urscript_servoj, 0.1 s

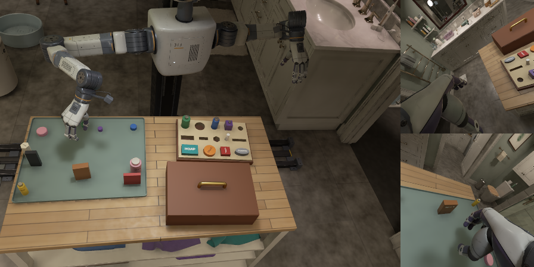R joints 123 99 -110 123 -123 90 -111, 415 -520 134, 0 -1 -100, 66 -75 1, 41, tips 15 19 124, 23 75 126, 7 75 126, -10 40 66, -21 39 59. L joints 94 88 -50 121 93 -97 33, 400 391 299, 0 0 -100, -100 0 0, 96, tips 15 12 123, 21 -106 124, 4 -106 125, -13 -107 122, -28 -104 102. Torso joints 621. Base. Camera 1244 -475 1153, -55 32 -77, 33 93 15
servoj([2.1408, 1.7361, -1.9225, 2.1471, -2.1503, 1.5788, -1.9390]) # right
rq_move(146) # right
set_thumb([0.015, 0.019, 0.124]) # right
set_index([0.023, 0.075, 0.126]) # right
set_middle([0.007, 0.075, 0.126]) # right
set_ring([-0.010, 0.040, 0.066]) # right
set_little([-0.021, 0.039, 0.059]) # right
servoj([1.6352, 1.5297, -0.8648, 2.1164, 1.6180, -1.6895, 0.5823]) # left
rq_move(0) # left
set_thumb([0.015, 0.012, 0.123]) # left
set_index([0.021, -0.106, 0.124]) # left
set_middle([0.004, -0.106, 0.125]) # left
set_ring([-0.013, -0.107, 0.122]) # left
set_little([-0.028, -0.104, 0.102]) # left
set_torso([0.621])
set_base([0.000, 0.000, 0.0000])

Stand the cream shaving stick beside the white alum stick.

servoj([2.1095, 1.7698, -1.8754, 2.0229, -2.1819, 1.5876, -1.9618]) # right
set_base([0.000, 0.000, 0.0001])
